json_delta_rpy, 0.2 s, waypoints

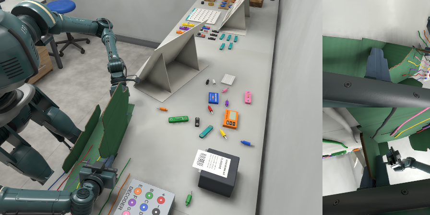R 493 -186 848, -4 94 -34, -100 -4 1, 2. L 461 71 824, 34 -63 -70, 0 -74 67, 0. Base. Camera 780 -634 1558, -16 72 -68, 98 22 0

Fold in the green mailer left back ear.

{"right": {"position": {"x": -1.0, "y": 2.4, "z": -4.9}, "rotation": {"roll": -0.2, "pitch": -0.2, "yaw": 0.0}, "grip": 0.01}, "left": {"position": {"x": -11.5, "y": -73.7, "z": -0.4}, "rotation": {"roll": 3.9, "pitch": -3.6, "yaw": 3.0}}, "base": {"forward": -0.1, "left": 0.0, "turn_left": 0.0}}
